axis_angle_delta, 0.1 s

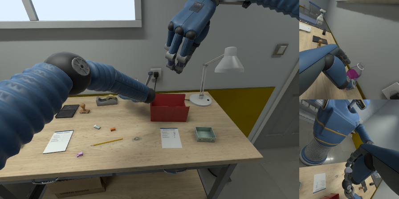R 634 -170 431, 17 18 -97, -73 68 0, 27, tips 26 47 198, 41 100 200, 11 100 200, -18 69 90. L 1007 34 130, 86 -19 -48, -22 -98 0, 84, tips 26 -19 199, 37 -129 200, 7 -130 200, -22 -130 194. Camera 113 -10 614, 83 -7 -55, -8 -100 0

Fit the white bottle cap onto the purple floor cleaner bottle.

right position: 0.0 0.0 0.0; rotation: 0.68 0.69 0.26 0.1; gripper: 1.2; thumb: 0.2 3.4 -1.1; index: -0.3 -1.7 -0.6; middle: -0.1 -1.8 -0.7; ring: 0.0 0.0 0.0
left position: 3.1 -0.9 -2.1; rotation: -0.07 -0.91 -0.40 0.6; gripper: 7.9; thumb: 0.0 -0.1 -0.1; index: 0.0 0.2 0.0; middle: 0.0 0.2 0.0; ring: 0.0 0.1 0.0
